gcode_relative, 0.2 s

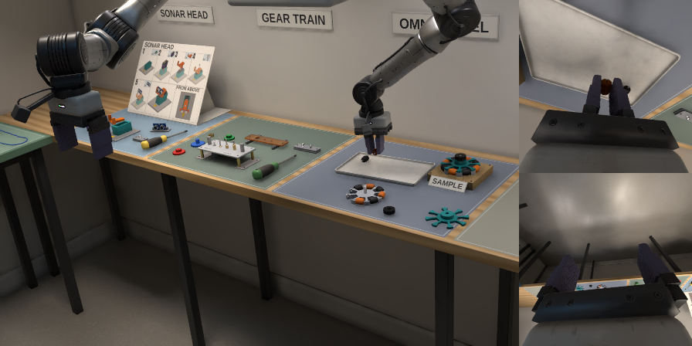R 630 -55 1204, 0 0 -100, 0 -100 0, 94. L -245 54 888, -2 7 -100, 19 -98 -7, 17. Base. Camera 1293 938 1600, -69 -60 -39, -61 78 -11

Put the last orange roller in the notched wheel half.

T2 G91 G1 X42.1 Y3.4 Z6.0 A5.0 B0.9 C0.5 S11.8
